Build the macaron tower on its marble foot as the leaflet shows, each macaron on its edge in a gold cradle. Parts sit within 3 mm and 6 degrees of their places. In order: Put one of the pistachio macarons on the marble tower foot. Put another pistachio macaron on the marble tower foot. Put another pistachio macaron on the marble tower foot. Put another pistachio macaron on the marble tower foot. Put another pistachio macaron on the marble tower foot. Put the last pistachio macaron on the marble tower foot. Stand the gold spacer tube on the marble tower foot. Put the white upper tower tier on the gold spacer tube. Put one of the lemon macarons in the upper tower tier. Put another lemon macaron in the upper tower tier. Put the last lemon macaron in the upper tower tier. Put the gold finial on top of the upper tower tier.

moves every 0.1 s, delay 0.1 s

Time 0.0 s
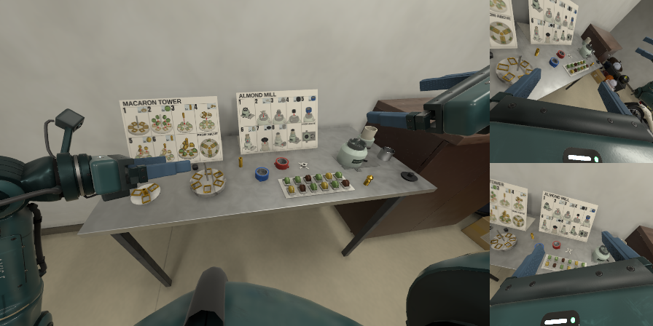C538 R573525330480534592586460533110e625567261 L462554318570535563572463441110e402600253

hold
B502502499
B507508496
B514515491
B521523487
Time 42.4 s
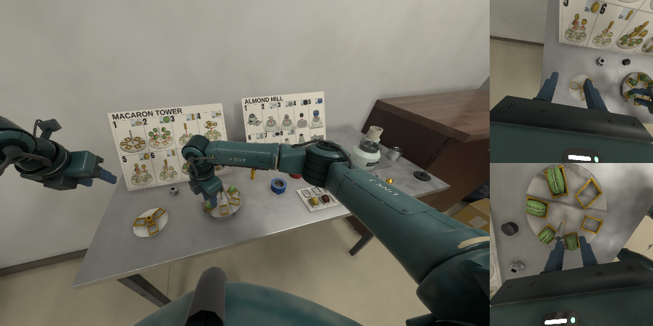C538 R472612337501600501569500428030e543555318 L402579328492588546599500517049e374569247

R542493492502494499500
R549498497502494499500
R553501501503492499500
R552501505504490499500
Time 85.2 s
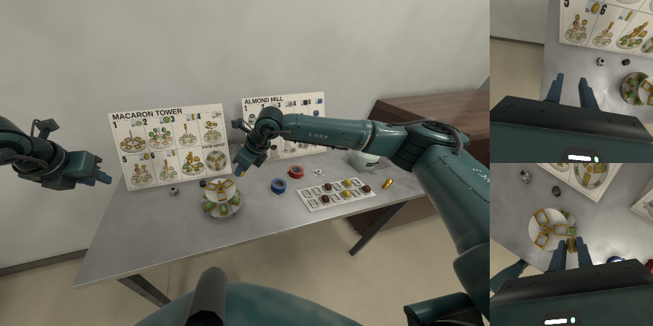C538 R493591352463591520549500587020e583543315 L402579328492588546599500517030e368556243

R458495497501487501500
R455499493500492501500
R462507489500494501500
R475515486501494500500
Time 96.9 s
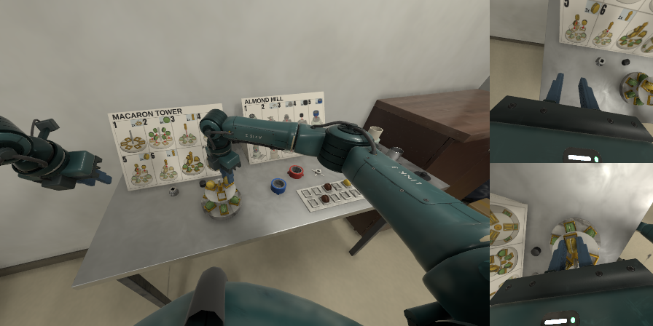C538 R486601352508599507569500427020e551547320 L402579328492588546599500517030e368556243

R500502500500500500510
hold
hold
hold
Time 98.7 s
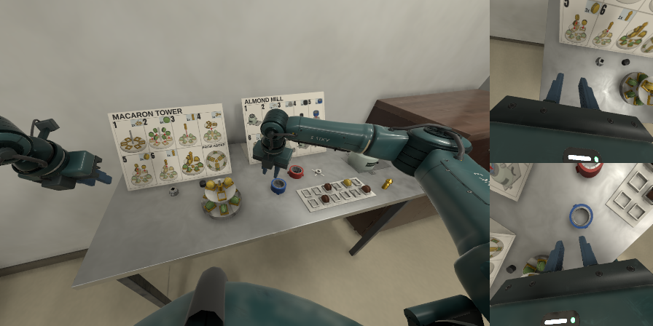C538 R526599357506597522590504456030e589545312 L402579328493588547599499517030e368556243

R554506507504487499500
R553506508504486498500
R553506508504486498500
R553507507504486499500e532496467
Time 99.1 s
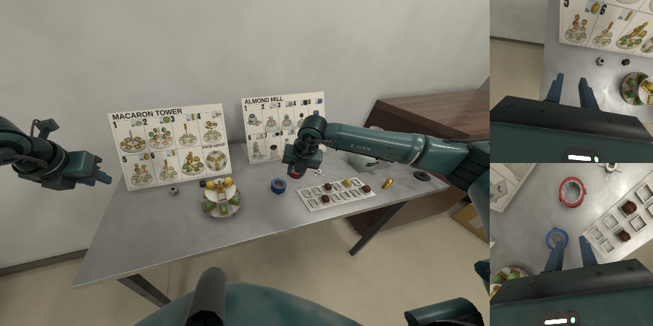C538 R549602360503596529597505474030e607546300 L402579328493588547599499517030e368556243

R553506507505487499500
R553506507505487499500
R553506507504486499500
R553506507504486499500
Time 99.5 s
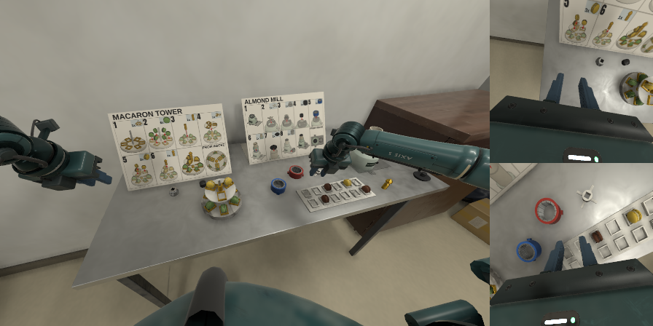C538 R571605363498594535600504494030e619545287 L402579328493588547599499517030e368556243

R552506507504487498500
R550506506504487498500
R543505505504489499500
R535505504503491499500
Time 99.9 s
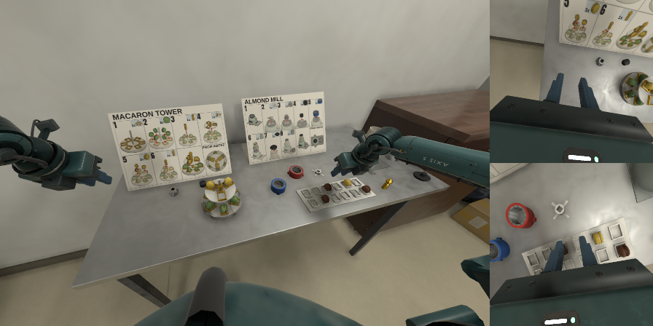C538 R593607365493591540599502513030e625544276 L402579328493588547599500517030e368556243

R525503503502493499500
R516502503501495500500
R508501501501498500500
hold
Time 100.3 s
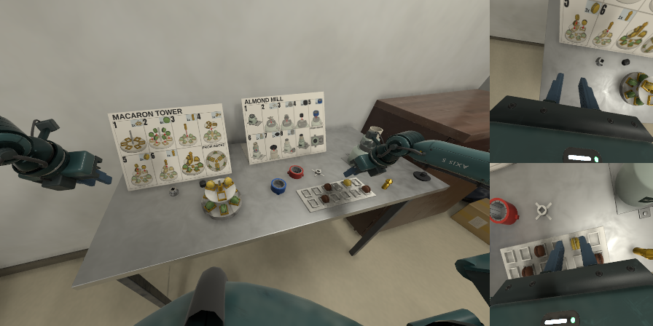C538 R604608367489590542597500524030e627544272 L402579328492588546599500517030e368556243

hold
hold
hold
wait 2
R499508500
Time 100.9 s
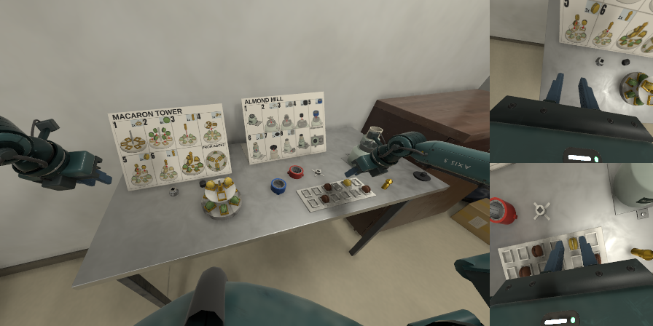C538 R605608367489590543597500524030e627544272 L402579328492588547599500517030e368556243

R499515500
R500520500499500500500
R500520500
R500517499
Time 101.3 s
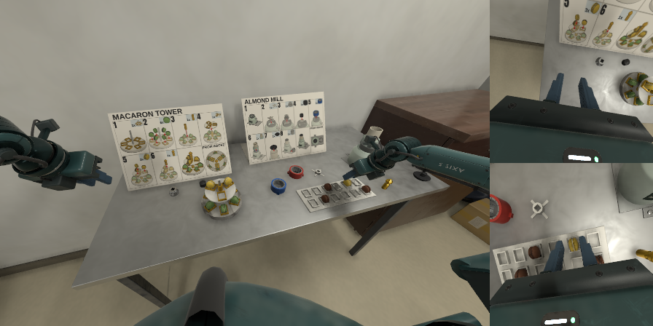C538 R605613367489590542597500524030e626545273 L402579328492588547599500517030e368556243

R500512499
R500506500
hold
hold
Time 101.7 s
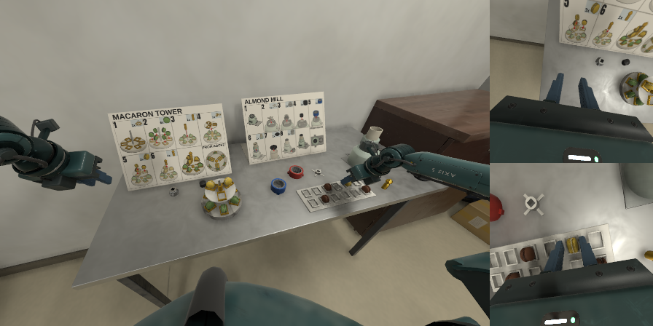C538 R604619367489590542597500524030e626547274 L402579328492588547599500517030e368556243

R501500500500500500489
hold
hold
hold
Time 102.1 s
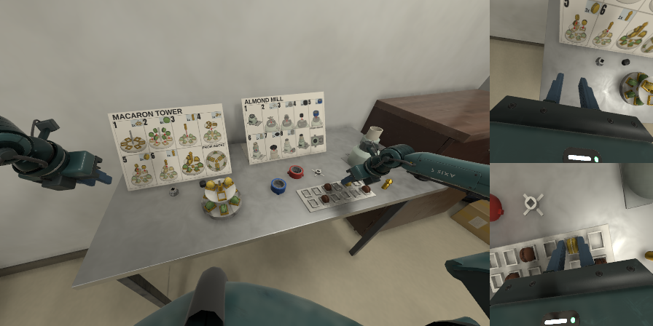C538 R605619367489590542597500524020e626547274 L402579328492588546599500517030e368556243

hold
hold
R500491500
R497482499
R487477497
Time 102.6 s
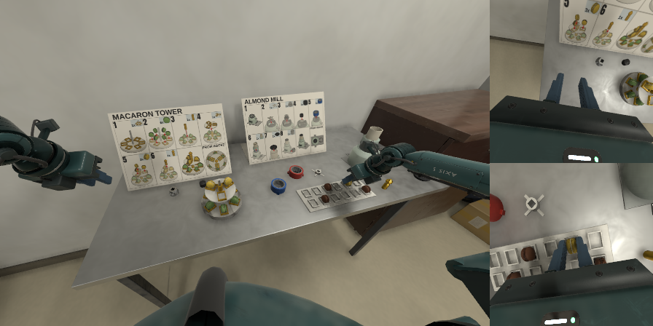C538 R605617367489590542597500524020e626546274 L402579328492588546599500517030e368556243

R474478494
R461483491
R452488489e498496507
R447492488
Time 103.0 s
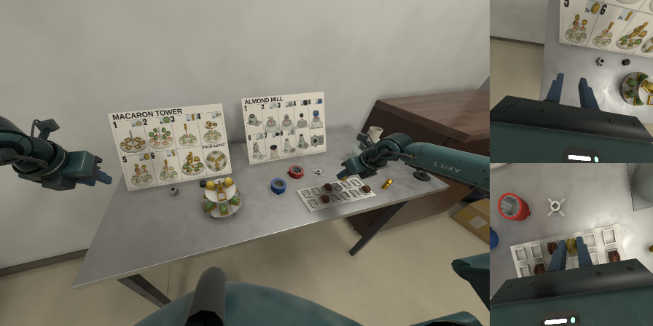C538 R592609364489590542597500524020e626545273 L402579328492588546599500517030e368556243

R447491488
R447492487
R447491488500500500500
R447492488
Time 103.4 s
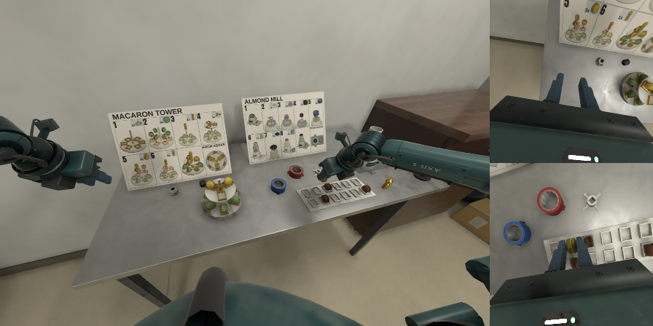C538 R570605359489590542597500524020e624544279 L402578328492588547599500517030e368556243

R447492487
R447491487
R447491488e476500531
R447492488e471499533
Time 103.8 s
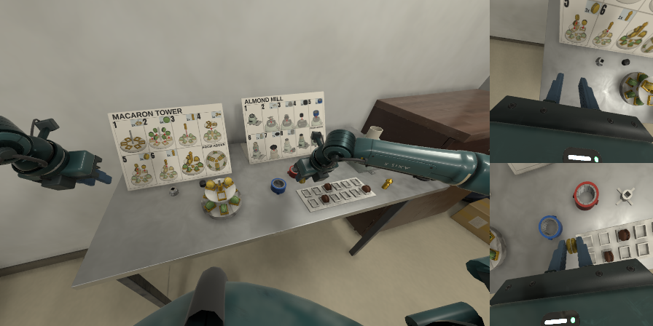C538 R548601354490590542597500524020e617546289 L402578328492588546599500517030e368556243

R447492487e467500533
R447491487e464501532
R447491488e461500531
R447492488e458499529
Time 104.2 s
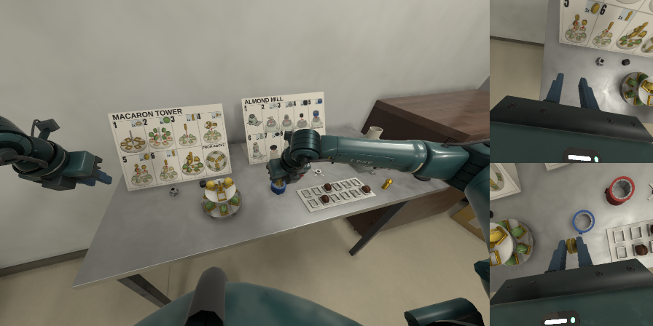C538 R526598349490590541597500524020e604546303 L402579328492588546599500517030e368556243

R447492487 Le501502501
R447491487
R447492487
R448491488
